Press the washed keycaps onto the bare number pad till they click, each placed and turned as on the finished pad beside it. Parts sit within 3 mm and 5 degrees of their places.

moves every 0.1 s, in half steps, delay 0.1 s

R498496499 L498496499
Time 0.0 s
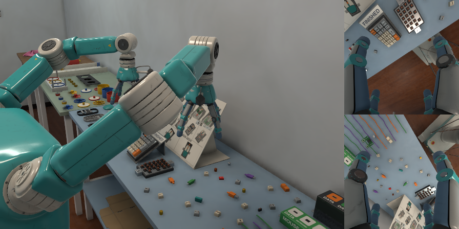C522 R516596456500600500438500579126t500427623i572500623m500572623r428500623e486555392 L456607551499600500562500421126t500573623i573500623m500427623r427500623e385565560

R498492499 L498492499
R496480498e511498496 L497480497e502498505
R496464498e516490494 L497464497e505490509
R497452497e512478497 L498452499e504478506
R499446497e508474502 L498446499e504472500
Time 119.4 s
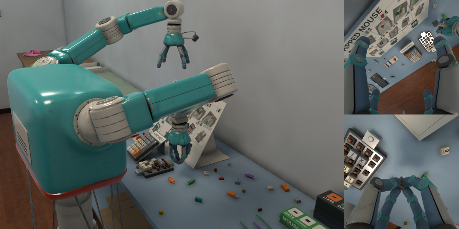C522 R502660526500600500543500410010t500488623i512500623m500511623r489500623e528567471 L500579582499600500556500417126t500573623i573500623m500427623r427500623e433547597

R446498533500492500500
R470496517
hold
hold
R499498498
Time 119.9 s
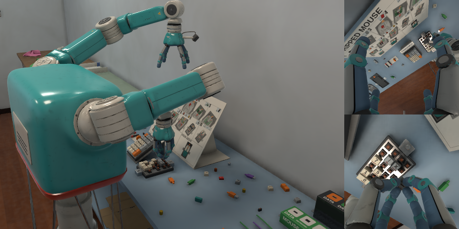C522 R490660534500600500549500413010t500488623i512500623m500511623r489500623e522569481 L500579582499600500556500417126t500573623i573500623m500427623r427500623e433547597

hold
hold
hold
R499498496
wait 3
R501512504i490499494r511499494
R500526506i490499494r511499494
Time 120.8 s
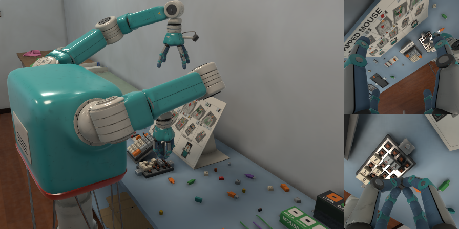C522 R490660533500600500549500413010t500488623i512500623m500511623r489500623e522569480 L500579582499600500556500417126t500573623i573500623m500427623r427500623e433547597

R500528504i490499495r511499494
R499522503i490499495r511499494
R498520501i490499495r511499494
R498516501i489499495r511499495
R500508500i489499495r511499495
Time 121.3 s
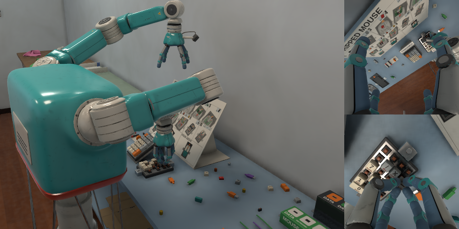C522 R490668534500600500549500413010t500488623i512500623m500511623r489500623e521574482 L500579582499600500556500417126t500573623i573500623m500427623r427500623e433547597

Ri489499495r511499495
Ri490498495r511498494
Ri490498495m500491495r511498494
Ri490498495r511498494
R497496499i489498495r511498494
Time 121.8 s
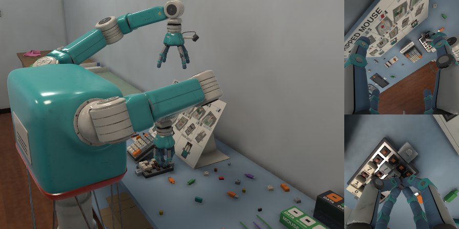C522 R490669535500600500549500413010t500488623i512500623m500511623r489500623e521575483 L500579582499600500556500417126t500573623i573500623m500427623r427500623e433547597

Ri489498495r511498495
Ri489498494r511498494
R497498499i489498494r511498494
Ri489498495r511498494
Ri490498495r511498494
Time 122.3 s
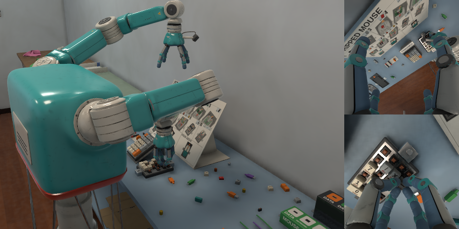C522 R490669535500600500549500413010t500488623i512500623m500512623r489500624e521575483 L500579582499600500556500417126t500573623i573500623m500427623r427500623e433547597

Rt500505498i492499496m500493497r508499496
Rt500502499i497500499m500498499r503500499
Rt500499500i501500500m500501500r499500500
Rt500498500i502500500m500502500r498500500
Rt500497500i503500500m500503500r497500500
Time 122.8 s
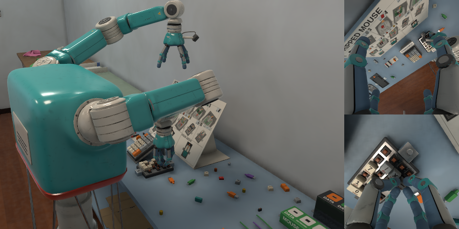C522 R490669534500600500549500413012t500487623i513500624m500513624r488500624e521575483 L500579582499600500556500417126t500573623i573500623m500427623r427500623e433547597

Rt500496500i504500500m500504500r496500500
Rt500495500i506500500m500506500r493500500
Rt500496500r494500499
Rt500497500
hold
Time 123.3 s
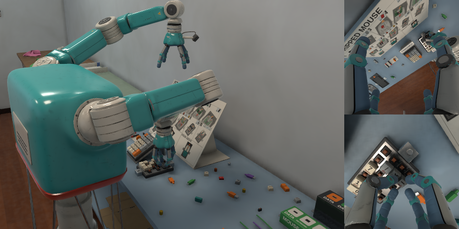C522 R490669534500600500549500413023t500481623i519500623m500518623r481500624e521575483 L500579582499600500556500417126t500573623i573500623m500427623r427500623e433547597

Rr499500500
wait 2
R500490500500502500500t500505500i494500499m500494499r504500500
R502484499500506500500
R502486499t500505500i494500500m500494500r505500500
Rt500505500i495500500m500495500r505500500
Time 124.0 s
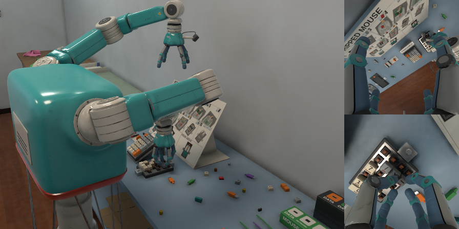C522 R490668535500600500547500412019t500483623i517500623m500516623r482500623e521574482 L500579582499600500556500417126t500573623i573500623m500427623r427500623e433547597

Rt500505500i495500500m500496500r505500500
Rt500505500i495500500m500495500r505500500
R497502499t500504500i496500500r505500500
R497508499t500504498i494500497m500494497r506500497
R499510498t500513492i480500488m500481488r519500488
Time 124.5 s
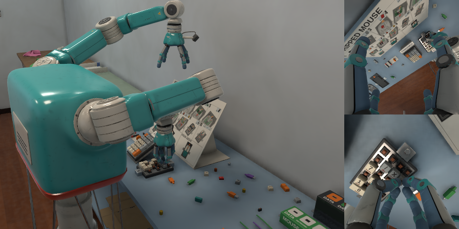C522 R490667535500600500546500411006t500490623i510500623m500510623r488500623e521574482 L500579582499600500556500417126t500573623i573500623m500427623r427500623e433547597

R500506500t500500501i499500500m500500501r501500500
R498502501502496499500t500498502m500502502r499500502
R497502499500494500500i502500501
R499510498500496500500
R499518498
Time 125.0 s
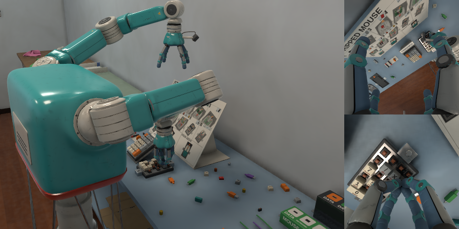C522 R490669535500600500549500413003t500491623i509500623m500508623r491500623e521576483 L500579582499600500556500417126t500573623i573500623m500427623r427500623e433547597

R499524498r500500501
R499530498m500502501
hold
Ri499500500m500502502r500500502
hold
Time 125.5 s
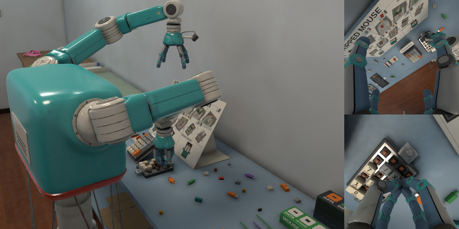C522 R490670535500600501549500413003t500491623i510500623m500508622r492500622e521576483 L500579582499600500556500417126t500573623i573500623m500427623r427500623e433547597

Rm500502503
R501524497t500495500i504500500m500508503r494500503
R501502497t500485500i513500500m500518503r484500503
R507476495498502501500t500483499i515500499m500520502r482500502
R532452488500506500500t500484500i510500500m500515501
R560440478502510499500t500496500i504500500m500503499r496500499
R583452470500512500500t500502500m500498499r501500499e532462443
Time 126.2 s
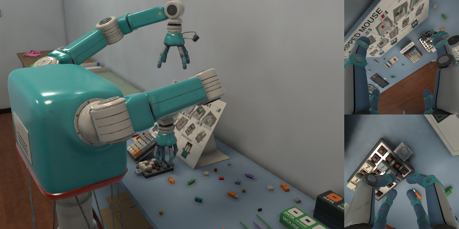C522 R494665534500600500547500412035t500476622i521500623m500524624r477500624e523573480 L500579582499600500557500417126t500573623i573500623m500427623r427500623e433547597

R595468467500512500500t500504500i499500500m500496499r503500499
R599474468500512500500t500503501
R596474465500512500500
R598474464500512500500
R598478466500512500500
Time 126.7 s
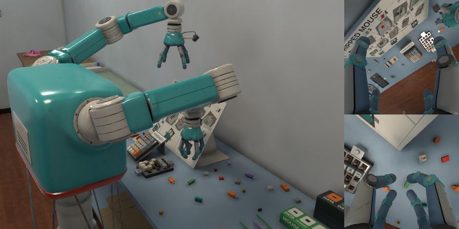C522 R519655525500600500537500407030t500478623i521500623m500522623r478500623e532566463 L500579582499600500556500417126t500573623i573500623m500427623r427500623e433547597

R596494467499512498500
R596510467499512498500
R596522467500512500500
R593524468500512500500
R577522472500510500500
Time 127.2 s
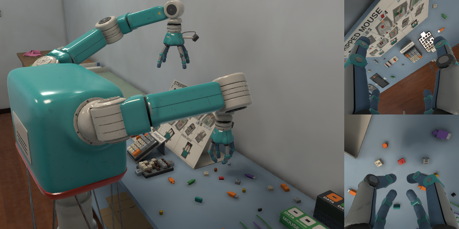C522 R547656516500600500526500403029t500479624i521500623m500521623r478500623e536570452 L500579582499600500556500417126t500573623i573500623m500427623r427500623e433547597

R556516479500506500500
R530506489499504498500
hold
hold
R497498499
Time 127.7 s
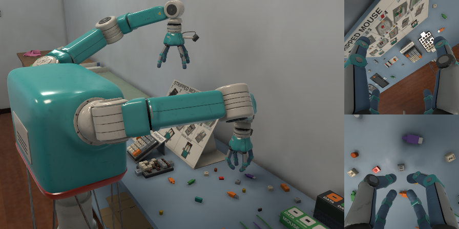C522 R560660512500600500520500402029t500479624i521500623m500521623r478500623e537575450 L500579582499600500556500417126t500573623i573500623m500427623r427500623e433547597

R499500498500496500500
R500506500500480500500
R499512503500460500500
R501520504500440500500
R502524506500428500500
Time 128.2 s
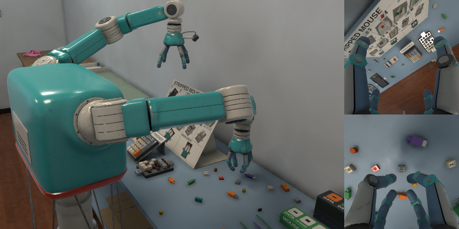C522 R560662512500600500535500407029t500479624i521500623m500521623r478500623e537577450 L500579582499600500556500417126t500573623i573500623m500427623r427500623e433547597

R501528504500424500500
R501526502500428500500
R501526502500442500500e497520510
R501528502500458500500e496518512
R500530500500478500500
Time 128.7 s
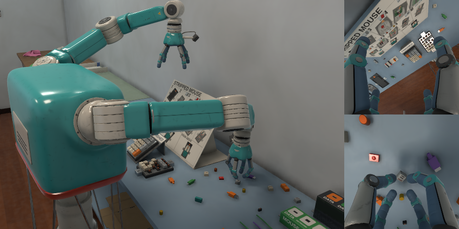C522 R561670513500600500585500447029t500479624i521500623m500521623r478500623e537584453 L500579582499600500557500417126t500573623i573500623m500427623r427500623e433547597

R499526498500492500500
R497514499
hold
hold
hold
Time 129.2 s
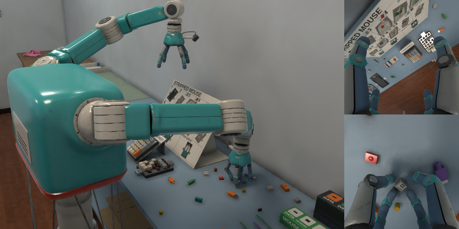C522 R561676513500600500590500456029t500479624i521500623m500521623r478500623e536588454 L500579582499600500556500417126t500573623i573500623m500427623r427500623e433547597

hold
Rt500505499i497500500m500496500r504500500
R498496501t500506499i496500500m500495500r505500500
hold
Rt500504500i496500500m500495500r505500500
Rt500504500i496500500m500495500r505500500
Rt500504500i496500500m500495500r505500500
Rt500504500i496500500m500495500r505500500
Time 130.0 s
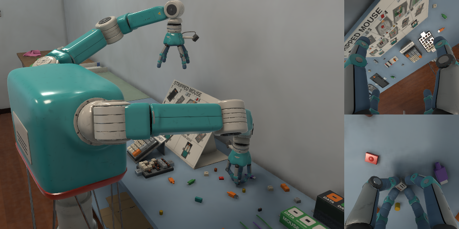C522 R561676513500600500590500456015t500486623i516500623m500515623r485500623e536588454 L500579582499600500556500417126t500573623i573500623m500427623r427500623e433547597

Rt500504500i496500500m500497500r505500500
Rt500499500i495500500m500500499r500500499
Ri495500500m500500499r500500499
R497494499t500504498i496500498m500493497r506500497
R496476500500502500500t500508497i492500495m500488495r512500495
R490452502500504500500t500507498i494500496m500490496r511500496
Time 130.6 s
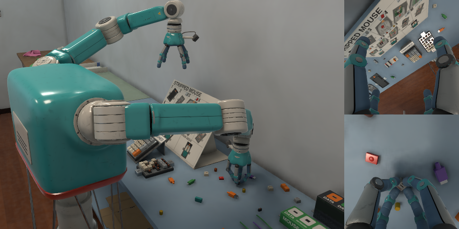C522 R561675513500600500590500456012t500487623i511500624m500513623r486500623e536587454 L500579582499600500556500417126t500573623i573500623m500427623r427500623e433547597

R474432510500510500500t500505498
R455422517500516500500t500503499i496500498m500495498
R440424522500520500500t500501501i501500502m500500502r500500501
R431432526500522500500t500502501i499500502m500498502r502500501
R423452528500520500500t500503501m500497501r503500501
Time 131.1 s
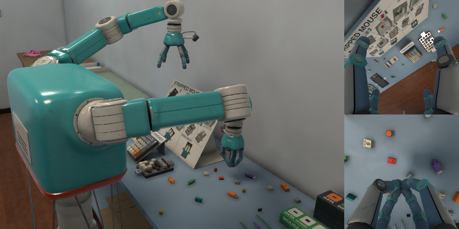C522 R552659517500600500584500446002t500492622i508500622m500508622r492500622e537575452 L500579582499600500556500417126t500573623i573500623m500427623r427500623e433547597

R416472531500520500500t500505500i496500500m500495500r505500500
R412492532500522500500i494500499m500495499r506500499
R411506535500522500500t500504498i495500498m500494497r506500497e482488545
R409516536500520500500t500507496i492500496m500491495r509500495
R409516536502520499500i492500496m500491495r509500495
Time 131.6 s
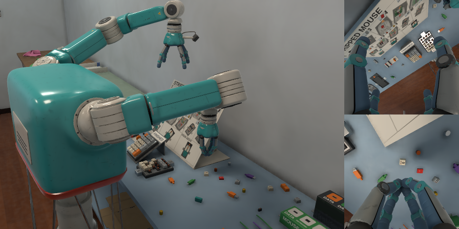C522 R529653526500600500572500430001t500493625i508500624m500507625r492500625e533568460 L500579582499600500556500417126t500573623i573500623m500427623r427500623e433547597

R408516534502520499500m500491496
R408514534500522500500
R410514533500522500500
R412514532500520500500t500506497r508500496
R427512527500516500500
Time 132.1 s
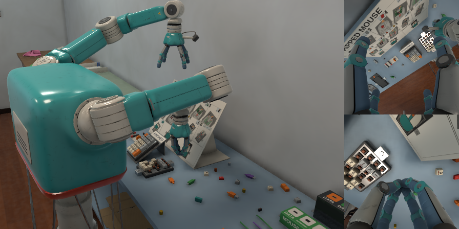C522 R504658535500600500557500418000t500494624i508500624m500506625r493500624e526570476 L500579582499600500556500417126t500573623i573500623m500427623r427500623e433547597

R446508520502512499500i493500496
R470502511m500492495
R490498502501502502500
hold
R501498497500500500500
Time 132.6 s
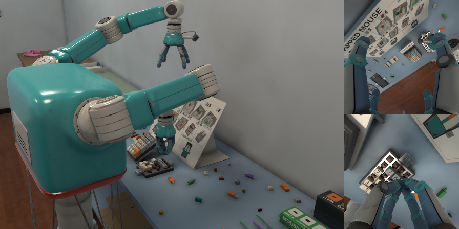C522 R491660540500600500549500413000t500494624i508500624m500506624r493500624e520571483 L500579582499600500556500417126t500573623i573500623m500427623r427500623e433547597

Rr507500496
Rt500505497
Rm500493496 E492500
Ri494500497 E469502
E436505
Rt500505497 E404508
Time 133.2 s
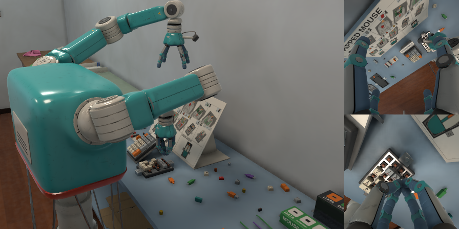C522 R492660540500600500549500413000t500493624i507500624m500507624r493500624e520571483 L500579582499600500556500417126t500573623i573500623m500427623r427500623e433547597

E383509
E379510
E392509
E422506
Rr506500496
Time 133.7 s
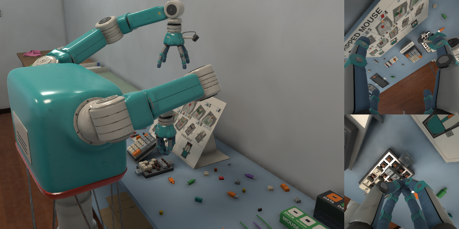C522 R492660540500600500549500413000t500493624i508500624m500507624r493500624e520571483 L500579582499600500556500417126t500573623i573500623m500427623r427500623e433547597

hold
hold
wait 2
Rr506500497
Rt500504497i495500497m500494496
R508494497500502500500t500503497i496500497m500495496r505500497
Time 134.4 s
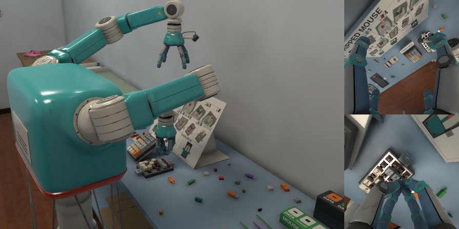C522 R492660540500600500549500413000t500493624i508500624m500507624r492500623e520571483 L500579582499600500556500417126t500573623i573500623m500427623r427500623e433547597

R528488489500504500500t500496499i503500499m500503499r497500499
R549482477500506500500t500487500i512500500m500513500r487500500
R569476467500508500500t500484500i515500500m500516500r484500500
R583470462500510500500t500488500e533478445
R585470461500510500500i507500500m500507500r493500500e530478441
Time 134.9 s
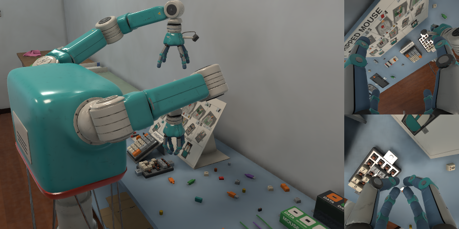C522 R502657536500600500545500411019t500483623i516500623m500515623r484500623e525569476 L500579582499600500556500417126t500573623i573500623m500427623r427500623e433547597

R587470462500510500500t500499500e527484444
R587470462500512500500
R587474462500512500500r501500500
R585484461500510500500t500501500i499500500
R584498463500510500500
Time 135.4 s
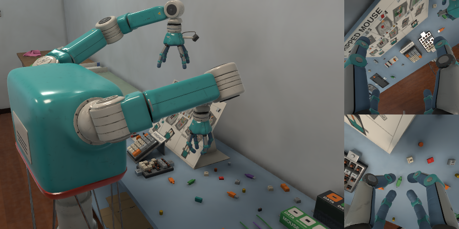C522 R527650525500600500535500406031t500477623i522500623m500522623r477500623e533565460 L500579582499600500556500417126t500573623i573500623m500427623r427500623e433547597

R584518463500512500500t500501500m500499500r501500500
R584530465499510497500
R582536464499510497500
R574534467500510500500
R560526473500508500500
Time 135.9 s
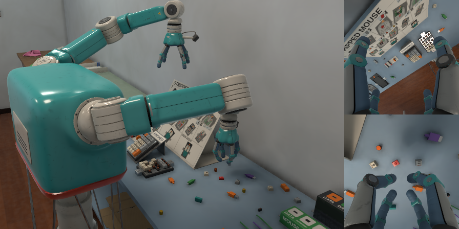C522 R551656515500600500526500403029t500479623i522500623m500521623r478500623e536571451 L500579582499600500556500417126t500573623i573500623m500427623r427500623e433547597

R537516482501504498500
R514506494501502498500
R501498498
hold
R498496499500500500500
